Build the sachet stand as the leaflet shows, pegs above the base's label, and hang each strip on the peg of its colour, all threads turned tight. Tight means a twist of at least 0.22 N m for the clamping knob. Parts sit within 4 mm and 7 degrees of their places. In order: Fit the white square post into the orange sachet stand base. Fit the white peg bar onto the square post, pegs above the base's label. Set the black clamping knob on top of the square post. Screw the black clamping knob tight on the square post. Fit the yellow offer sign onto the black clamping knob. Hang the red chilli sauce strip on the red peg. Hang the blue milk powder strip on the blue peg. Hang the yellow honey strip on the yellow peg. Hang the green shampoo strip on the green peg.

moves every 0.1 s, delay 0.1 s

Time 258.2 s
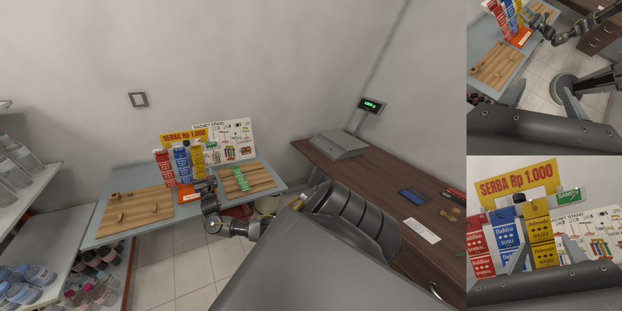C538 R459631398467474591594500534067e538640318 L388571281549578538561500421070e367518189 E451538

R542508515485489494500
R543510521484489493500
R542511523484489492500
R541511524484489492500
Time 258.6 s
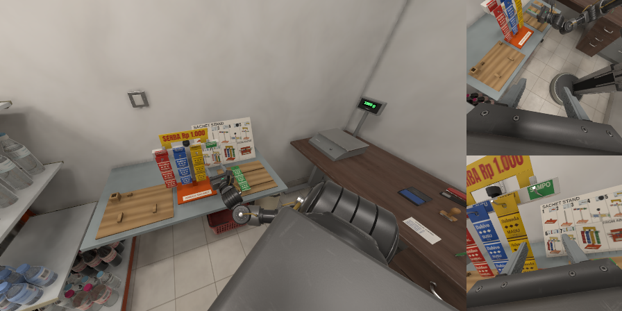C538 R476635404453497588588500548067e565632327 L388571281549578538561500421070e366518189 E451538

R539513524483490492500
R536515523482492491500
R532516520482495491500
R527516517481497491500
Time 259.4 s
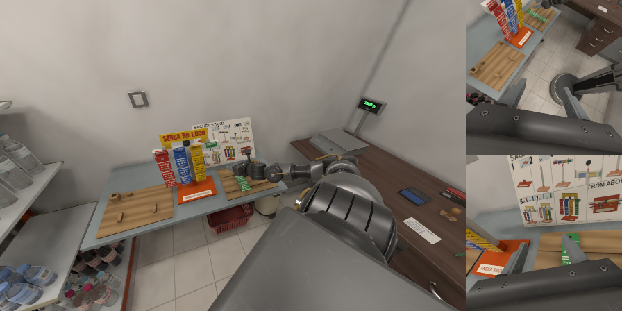C538 R500647419448549570582507556067e593591348 L388571281549578538561500421070e366518189 E451538

R514511503482505488500
R513509502482506488500
R512510500483507488500
R511510500483507488500
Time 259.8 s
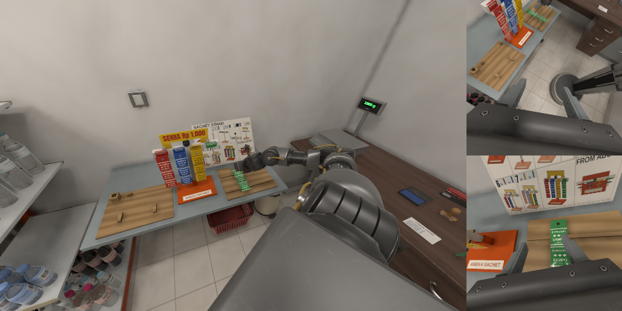C538 R505651420462571559587507548067e590585354 L388571281549579538561500421070e366518189 E451538

R511510500483507489500
R510511500483507489500
R508513500485507490500
R505514500486505492500
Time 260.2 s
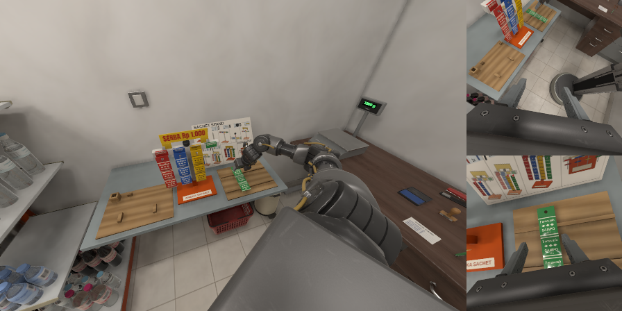C538 R510655421479587545593503538067e580588358 L388571281549579538561500421070e366518189 E451538

R502514501489504494500
R500513502492502496500
R500510501496501497500
R500505500
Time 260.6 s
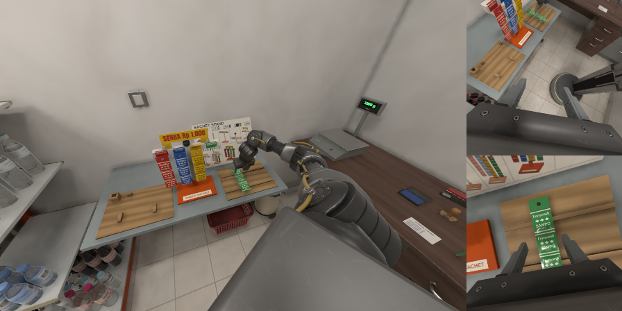C538 R511660422488594533594501533067e569591362 L388571281549579538561500421070e366518189 E451538

hold
R500500500
hold
R500502501
R499508503499500500500
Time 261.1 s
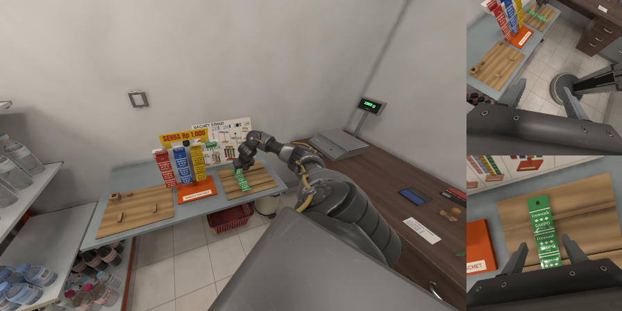C538 R511661422489594533594500533067e567591362 L388571281549578538561500421070e366518189 E451538

R498516506
R496524509
R496528510
R497526509
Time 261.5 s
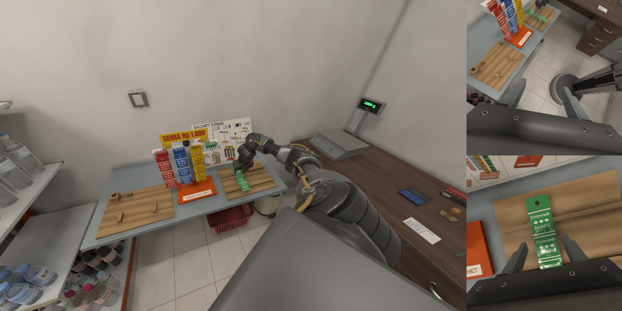C538 R510667424489594531594500533067e564594362 L388571281549578538561500421070e366518189 E451538

R497520507501500500496
R498515505
R499511504
R500506503
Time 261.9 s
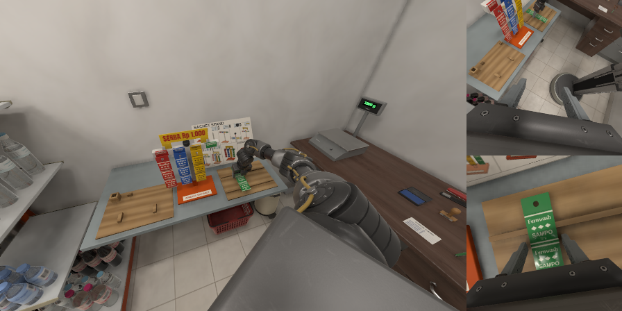C538 R509676427489594532594500533067e559597361 L388571281549578538561500421070e366518189 E451538

hold
hold
R500500499500500500496
hold
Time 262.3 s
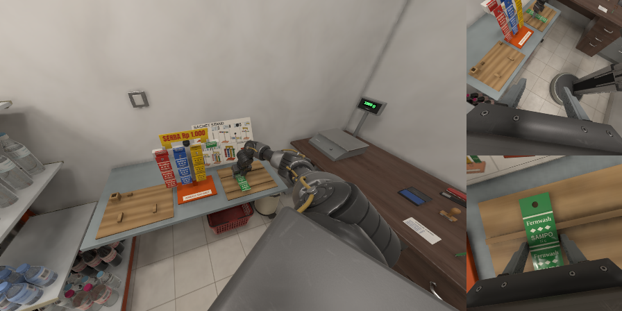C538 R509678428489594532594500533063e558598361 L388571281549578538561500421070e366518189 E451538

R500500500500500500496
hold
R500500500500500500496
hold
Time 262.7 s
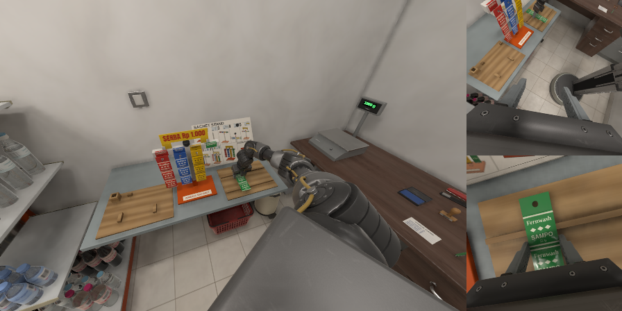C538 R509678428489594532594500533056e558598361 L388571281549578538561500421070e366518189 E451538

hold
R500491500
R500482501501500501500
R499474502506499504500
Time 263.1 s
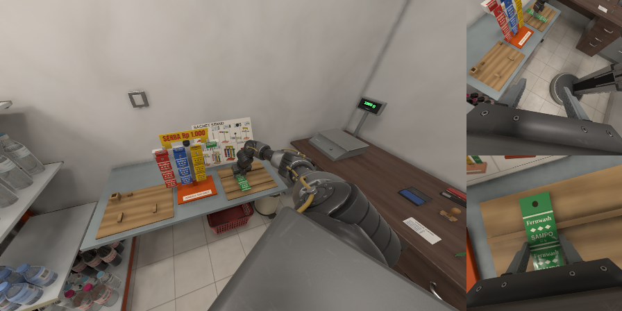C538 R509676428489594532594500533055e558598361 L388571281549578538561500421070e366518189 E451538

R498473501510498507500
R496473500514497509500
R495475499516497511500
R495477498516497512500
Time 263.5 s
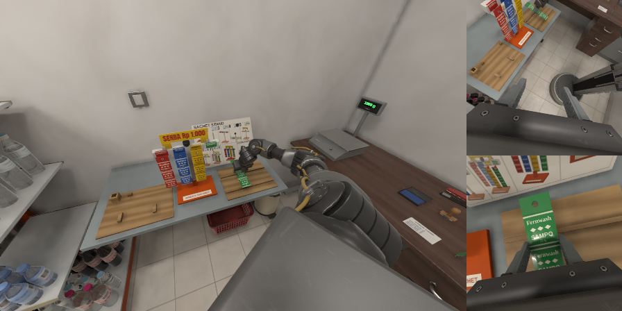C538 R507665428479587545593504536055e569594360 L388571281549578538561500421070e366518189 E451538

R494479497516497512500
R494480496517497512500
R494481494517497513500
R495481493517497513500
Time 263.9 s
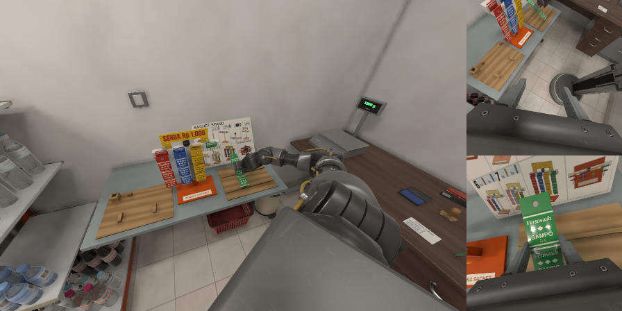C538 R505657427464570562591510541055e583591355 L388571281549578538561500421070e366518189 E451538

R495481492517498513500e519504485
R495481490517498512500e515510484
R494481488517499512500e510516484
R494481485517500512500
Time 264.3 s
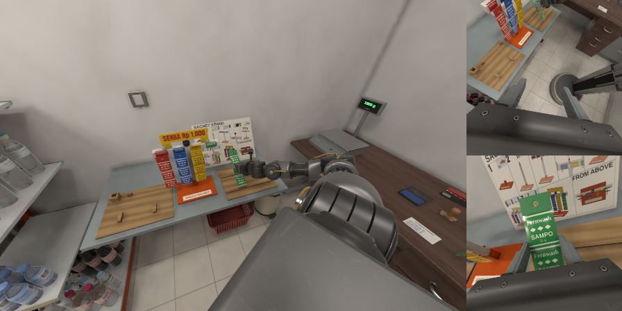C538 R503649423452547574587516547055e592591350 L388571281549578538561500421070e366518189 E451538

R493482481518500512500
R493481478518501511500
R491481474519502511500
R488482471519504509500
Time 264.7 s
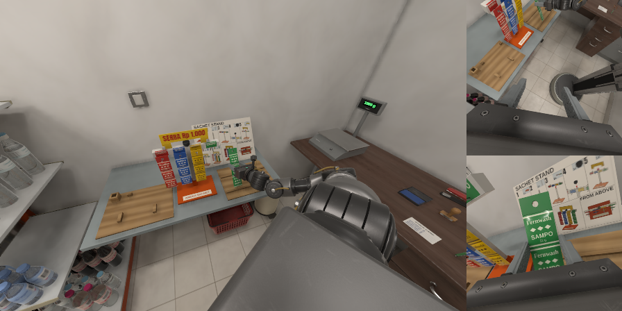C538 R500641415446521582584518551055e593600342 L388571281549578538561500421070e366518189 E451538

R484482469519506508500
R478482469518509505500
R473483471518510503500
R467485476517511500500
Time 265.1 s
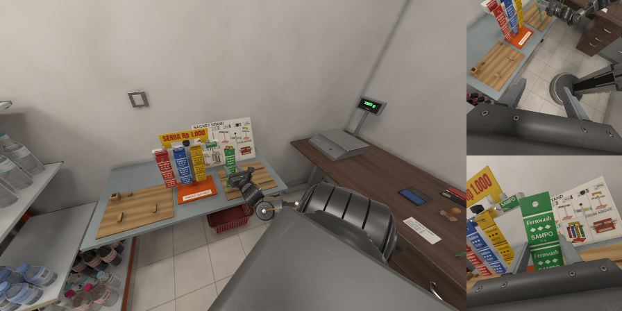C538 R493634403453495588587514547055e586618331 L388571281549579538561500421070e366518189 E451538

R465487483516512498500
R467490493513511497500
R472492502511508498500
R480495509508504499500
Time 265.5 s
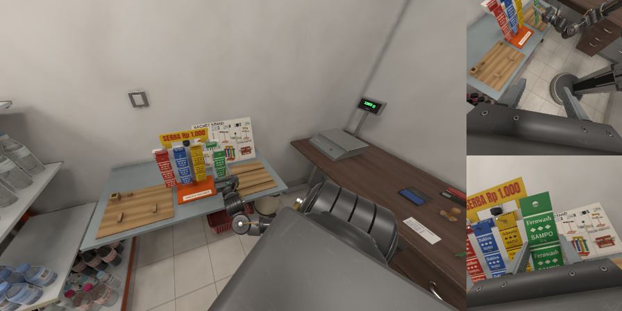C538 R481629398467477592594503535055e565635321 L388571281549578538561500421070e366518189 E451538

R488498511505502500500
R495499508
hold
hold
